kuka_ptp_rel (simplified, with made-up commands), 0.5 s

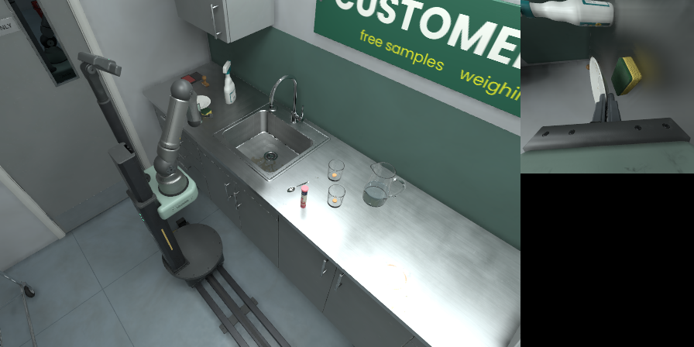R joints 1 26 35 138 -20 -46 81, 460 339 89, 58 75 -34, -19 -28 -94, 2. Torso joints 510. Base. Camera -299 -1156 1276, 42 52 -75, 74 -67 -4

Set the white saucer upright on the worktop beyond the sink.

PTP_REL {A1 0.06, A2 -0.05, A3 0.02, A4 0.06, A5 -0.06, A6 -0.03, A7 0.05}
GRIP(0.0)
SET_base({forward 1.0, left 91.9, turn_left -0.01})
